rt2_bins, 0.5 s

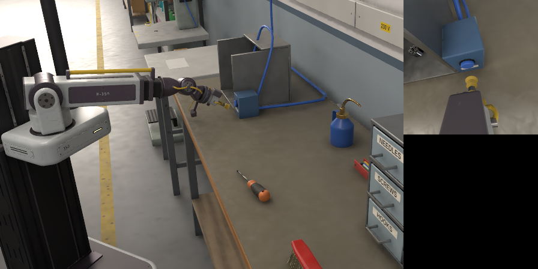R 468 515 46, 58 58 -58, 71 -71 0, 40. Camera 1470 -1043 795, -54 73 -42, 83 56 -9

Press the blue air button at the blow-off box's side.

0 143 143 129 128 128 128 0
